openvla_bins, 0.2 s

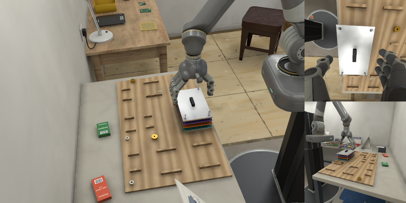R 168 -33 1299, 5 76 65, -99 13 -7, 133, tips 0 -79 176, 30 77 178, 0 77 178, -30 77 178. Base. Camera 966, -7 -76 -65

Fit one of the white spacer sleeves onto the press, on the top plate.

128 128 128 128 128 128 247 128 121 129 128 152 120 128 134 129 128 152 120 128 128 128
